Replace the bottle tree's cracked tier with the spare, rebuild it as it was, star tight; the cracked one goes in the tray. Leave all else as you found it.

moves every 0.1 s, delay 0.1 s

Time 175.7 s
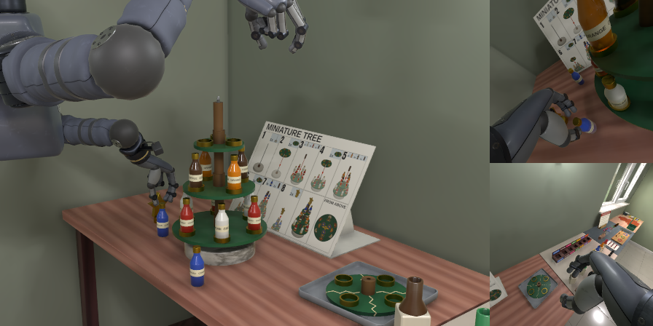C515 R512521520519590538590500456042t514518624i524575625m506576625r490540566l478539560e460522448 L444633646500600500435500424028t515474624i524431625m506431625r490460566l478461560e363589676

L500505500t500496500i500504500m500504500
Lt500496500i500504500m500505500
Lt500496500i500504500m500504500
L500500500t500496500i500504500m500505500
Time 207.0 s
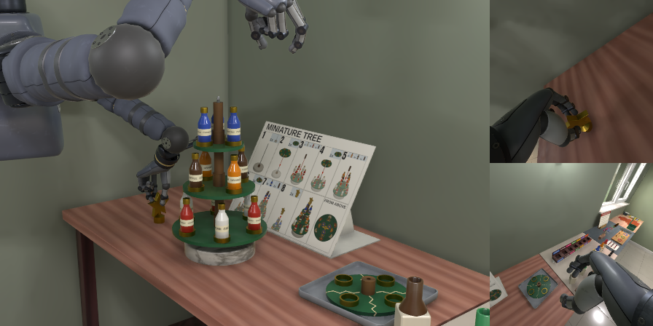C515 R512521520519590538590500456042t514518624i524575625m506576626r490540566l478539560e460522448 L438642672500600500571500430019t515472624i524438626m506439625r490460566l479461559e393562689

Lt500496500i500506500m500505500
Lt500496500i500506500m500505500
Lt500496501i500506500m500505500
Lt500498499i500502499m500501499
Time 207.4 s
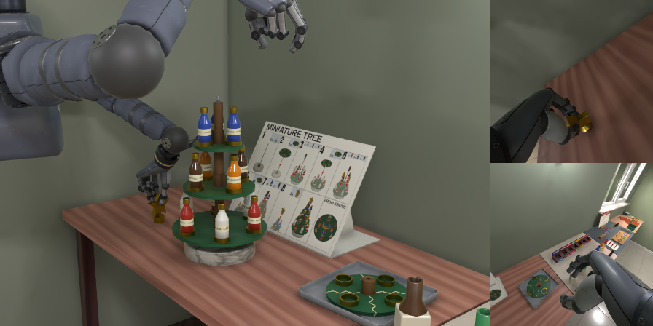C515 R512521520519590538590500456042t514518624i524575625m506576626r490540566l478539560e460522448 L438642672500600500571500430010t515469624i524444626m506444626r490460566l479461559e393562689

Lt501491497i499503498m500503498r500500499l500499499
Lt502486495i498505497m500505496r500500497l501500497
Lt502486496i498506498m500506497l501499497
Lt501486496i498508497m499507497r500500497
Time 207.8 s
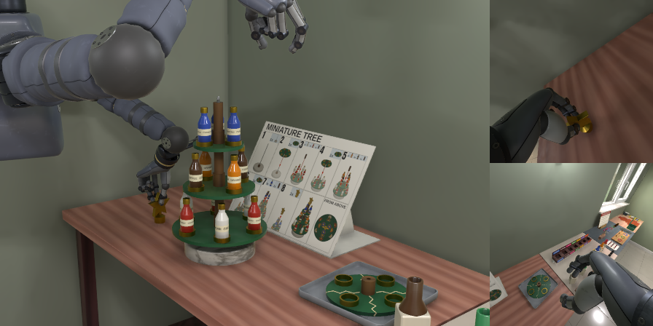C515 R512521520519590538590500456042t514518624i524575625m506576625r490540566l478539560e460522448 L438642672500600500571500430008t515467624i523444625m506444625r490460564l479461557e393562689

Lr500500497l500500498
Lr500500497l500500498
Li499508497r500500497l500500498
L500498500
